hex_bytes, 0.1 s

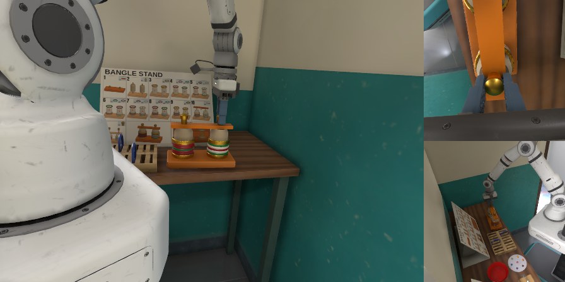R 39 157 690, 0 100 0, -17 0 99, 22. Base. Camera 302, 2 32 95, 100 -7 0

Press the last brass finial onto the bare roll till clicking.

7FA80C806800800800735800800800
